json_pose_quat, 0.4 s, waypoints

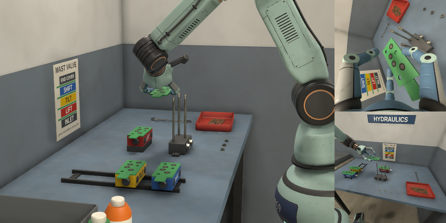R 321 -330 236, -27 -83 -49, 17 46 -87, 59, tips 0 -36 147, 33 19 147, -34 18 147. Base. Camera 583 1232 505, -17 -96 -22, -98 17 0
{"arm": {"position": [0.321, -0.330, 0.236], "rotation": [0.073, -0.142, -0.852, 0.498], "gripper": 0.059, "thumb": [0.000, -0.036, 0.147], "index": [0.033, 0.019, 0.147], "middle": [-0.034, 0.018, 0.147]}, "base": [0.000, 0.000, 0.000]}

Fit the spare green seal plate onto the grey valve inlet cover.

{"arm": {"position": [0.310, -0.340, 0.234], "rotation": [0.074, -0.143, -0.852, 0.499], "gripper": 0.044, "thumb": [0.000, -0.037, 0.147], "index": [0.017, 0.017, 0.144], "middle": [-0.016, 0.016, 0.143]}}
